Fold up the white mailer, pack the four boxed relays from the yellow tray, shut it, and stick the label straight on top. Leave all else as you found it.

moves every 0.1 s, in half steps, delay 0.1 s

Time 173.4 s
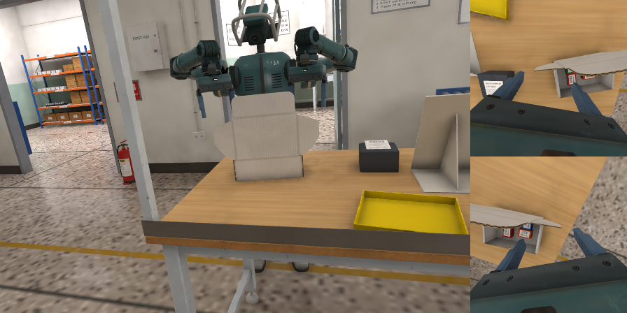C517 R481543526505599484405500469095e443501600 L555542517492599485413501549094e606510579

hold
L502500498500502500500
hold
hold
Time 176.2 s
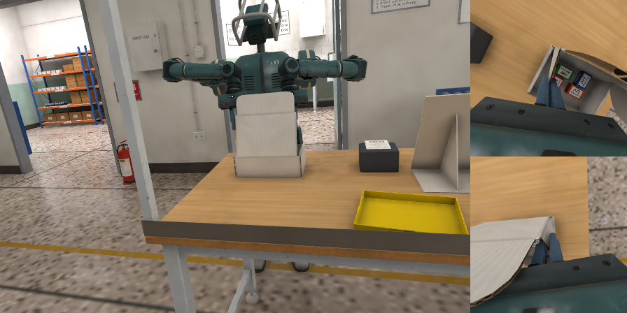C517 R494561544497592461401504517007e432504606 L546563537497592462400497501003e617522582

R492584529458498508500 L503560527453506501490
R494594529458496508500 L504566521451506499500
R497590524462494507493 L503566515456504495500
R501572516479494502500 L504560513477502493500
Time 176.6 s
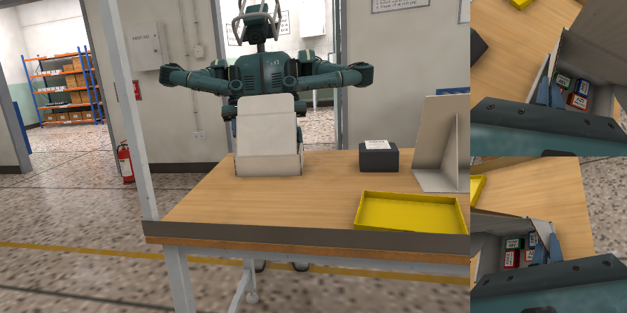C517 R493569549491569428401502515006e429509607 L546569543491569429400494506003e625529586

L502558511500502492500
R499504494504500499500 L499504494504500501500
R499504494506502499500
hold
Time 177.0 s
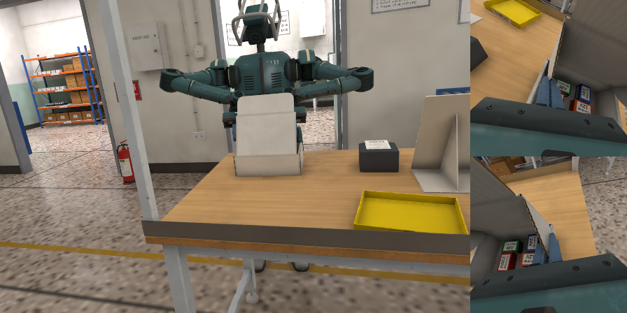C517 R493571550491558419401501512005e429513607 L547571543491556418400495507002e626532587

hold
R498506498
L500508498503500496510
hold
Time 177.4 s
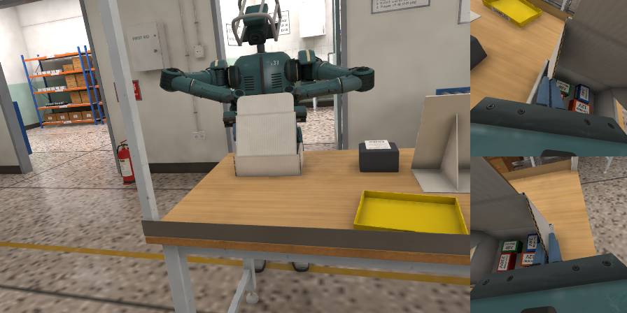C517 R493571549489559420401499513004e430512606 L546571543490557419400493507002e626532587

hold
hold
L500500498504500499500
L501492496521502496500
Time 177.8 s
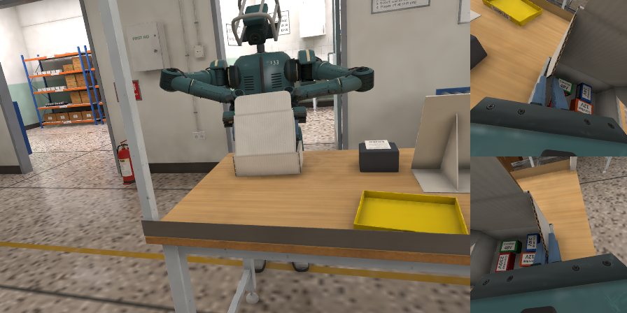C517 R492571550489559420401499514002e429512606 L546572543491558419400494507012e626532587

L503484495538506491500
L503480495547508491500
L503480496547510491500
L501478496547510491500
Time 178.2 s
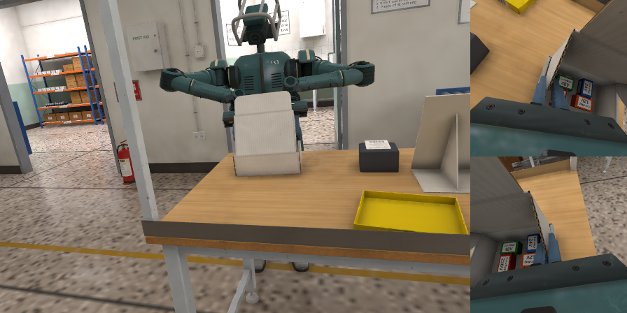C517 R493571550489559420401500513002e429512606 L547569542492576435400497509012e626526586

L501480496544508492488
L500488498529504496500
L500496500
L502498500502500500500
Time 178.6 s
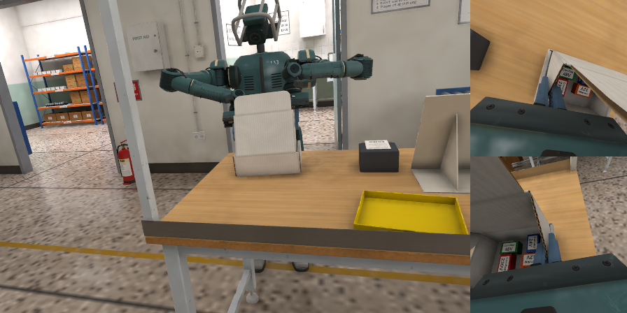C517 R493571550489559420401500513002e429512606 L547565542492591460401498515004e623521585

hold
hold
L500498498
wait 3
R499506496498500498511 L500508498499494504500
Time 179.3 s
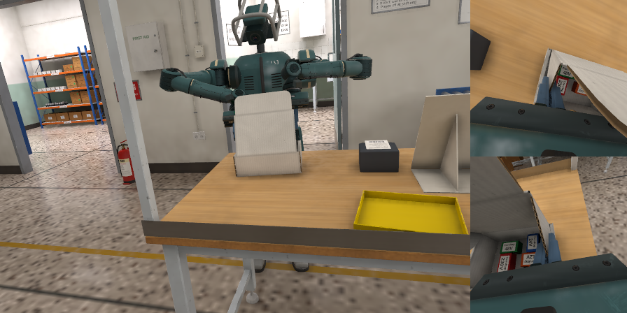C517 R493571550490560421401500513002e429512606 L547565542494592461401500515002e622520584

L500516498501492504500
L501512494506494501500
R498502498503498496500 L500500492511496496500
R500498502521500496500 L500496490514498493500
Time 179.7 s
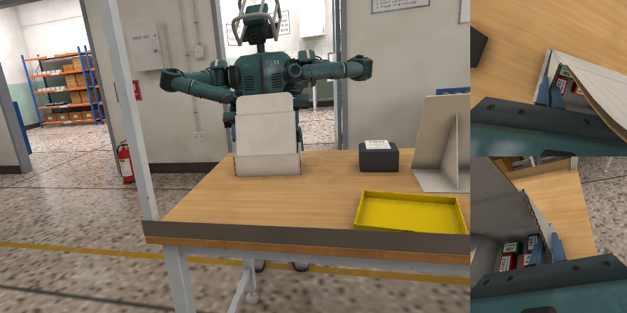C517 R493571549490559420401500513013e429513606 L547566541492592462401497512002e623521584

R501494504538500495500 L500496490514498493500
R505488505546500495500 L500496490513498494500
R503488505548500493500 L500496490511498494500
R505488505548498493500 L499500494507498495500
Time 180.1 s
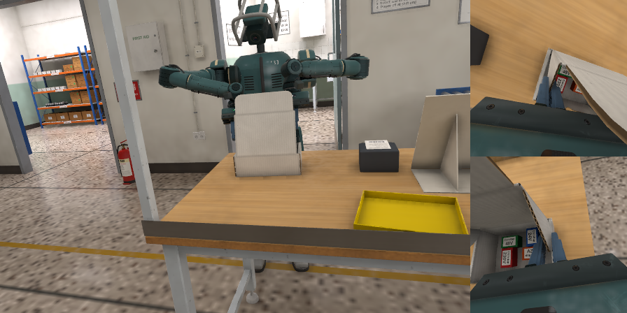C517 R492570550492576436401500513014e429508607 L547564539495596473401498511002e619520583

R505488505546500493500
R507484504538508491500
R510480502526518491500 L502504498
R512478500518524491500
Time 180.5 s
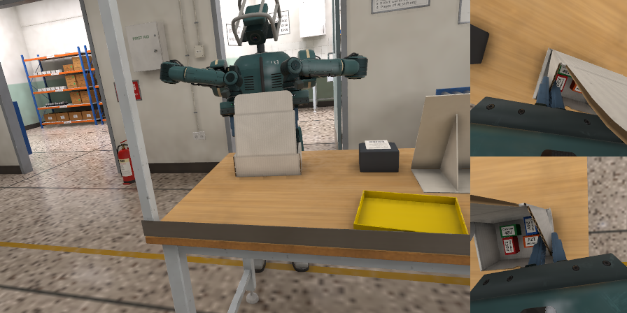C517 R494568551495593464401501515014e431505606 L547564539495597476401498511002e617519582

R513478498514524491500
R508486500507516493500
R502494498
hold
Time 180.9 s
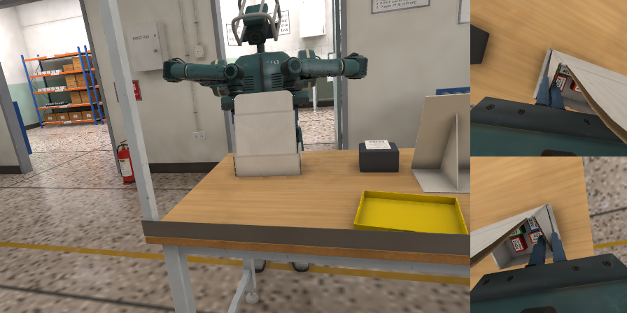C517 R496563551496597475405505531014e434503604 L547563539495597476401498511002e617519582

hold
R500500500
R500500500500500500486
hold
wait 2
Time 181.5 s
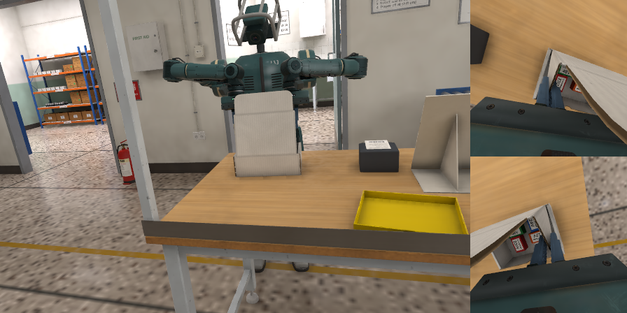C517 R496563551496597475405505531005e434503604 L547564539495597476401498511002e617519582

hold
hold
R499506504492502498500 L504510503494498499500
R502514511482502500500 L504516509482498500500
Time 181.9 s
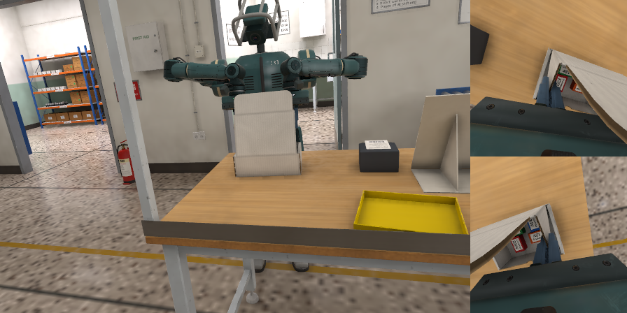C517 R496563551495597475405503531002e435503604 L546563539495597476401498511002e617519582

R503520517473502501500 L507522516473500501500
R502522519471500500500 L507526518473500503500
R503524517471500502500 L507528518473498503500
R503524517471502502500 L507528516473498503500
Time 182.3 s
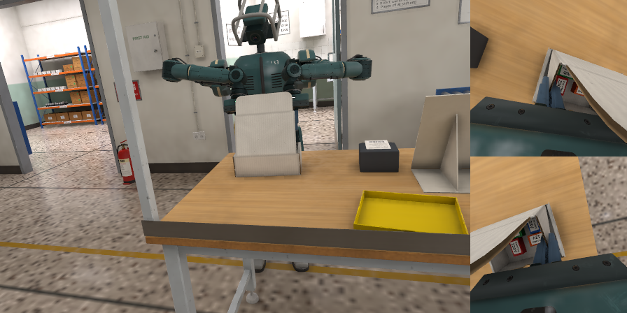C517 R496567554491591459405505530002e433503605 L547567541492591459401497512002e623522585

R503518515478500500500 L506522511479498502500
R502510509
hold
L502504498
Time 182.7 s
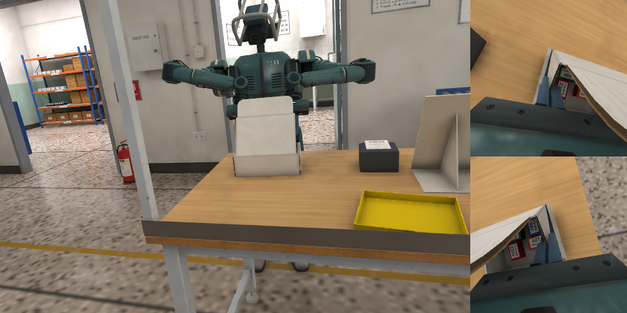C517 R497570556488583445405506530002e433505605 L548570544489583446401496513002e627525587

hold
R501508504495500497500 L504510501494498499500
R502518509482500498500e500506498 L505518505484498501500
R504526513475500501500e504518493 L504526509475498503500
R504528513473500503500e506526489 L504528509475496505500
